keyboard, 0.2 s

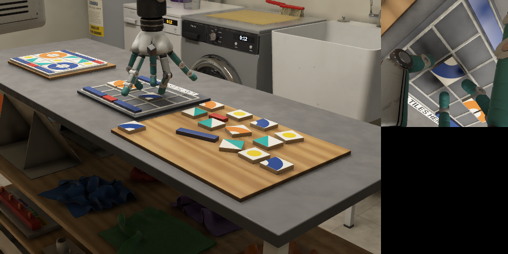R -95 384 1307, 0 100 1, -63 0 77, 58, tips 0 -37 147, 110 -36 132, 22 30 147, -22 30 146, -110 -36 131. Base. Camera 436, 0 36 93, 100 -1 0

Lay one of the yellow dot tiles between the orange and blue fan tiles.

> d25 r6 s20 e2 index 1 0 -1 little -1 0 -1
